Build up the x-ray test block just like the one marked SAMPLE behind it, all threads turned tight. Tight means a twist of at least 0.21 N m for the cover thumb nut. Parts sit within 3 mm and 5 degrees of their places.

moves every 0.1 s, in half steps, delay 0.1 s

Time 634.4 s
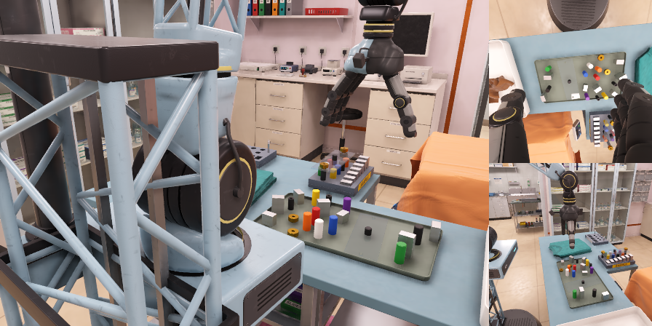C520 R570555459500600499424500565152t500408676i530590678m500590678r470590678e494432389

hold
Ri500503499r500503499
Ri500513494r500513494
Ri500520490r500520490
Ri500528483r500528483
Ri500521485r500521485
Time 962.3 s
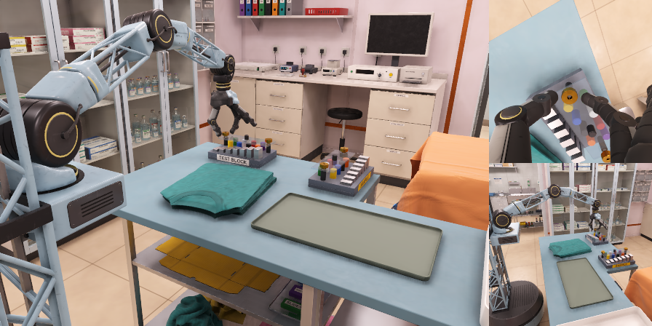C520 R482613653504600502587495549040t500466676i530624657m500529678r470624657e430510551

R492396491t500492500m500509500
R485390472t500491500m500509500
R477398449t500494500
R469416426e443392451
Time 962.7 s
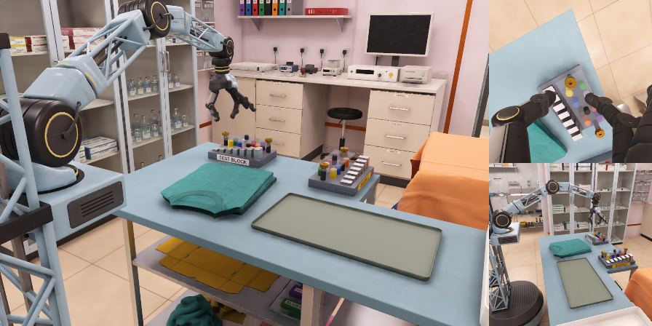C520 R480592649504600503587495549055t500460676i530624657m500538678r470624657e426494543

R463436411e426392445
R458456408
R463468413
R472478430
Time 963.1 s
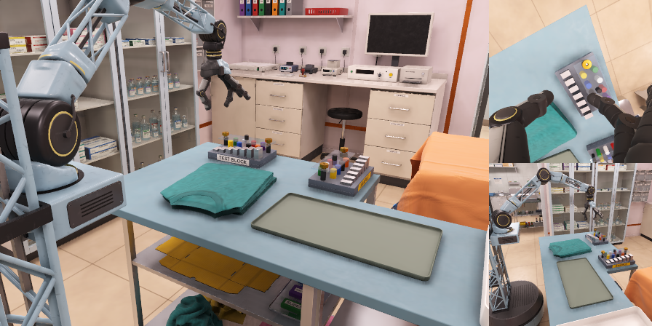C520 R473580634505600504587494549059t500458676i530624657m500540678r470624657e416477534

R478486451
R485492472
hold
R500500498
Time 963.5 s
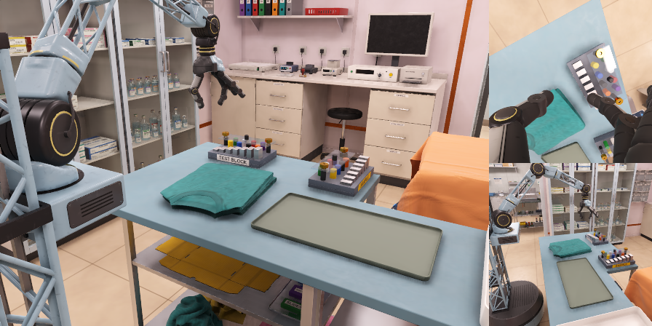C520 R469576623505600503587494549059t500458676i530624657m500540678r470624657e412467526

hold
hold
hold
hold
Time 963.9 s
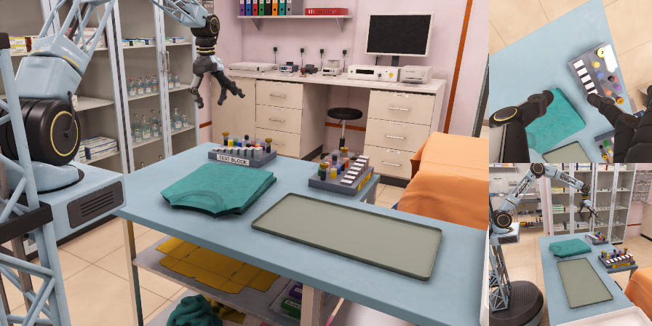C520 R469576623504600503587495549059t500458676i530624657m500540678r470624657e412467526

hold
hold
hold
hold
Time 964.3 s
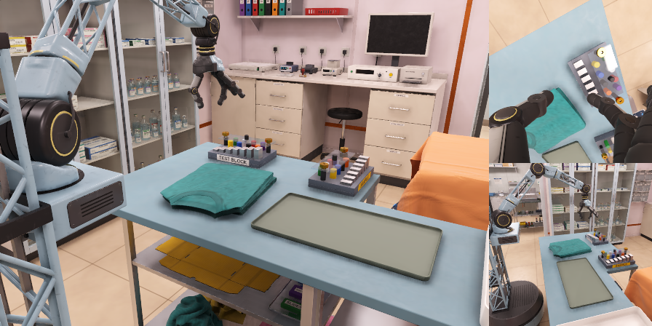C520 R469576623504600503587495549059t500458676i530624657m500540678r470624657e412467526

hold
hold
hold
hold
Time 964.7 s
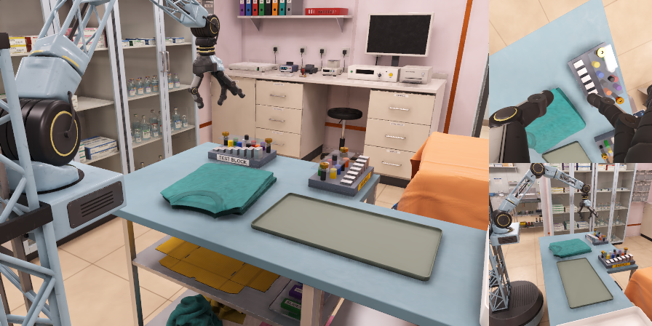C520 R469576623504600503587495549059t500458676i530624657m500540678r470624657e412467526

done
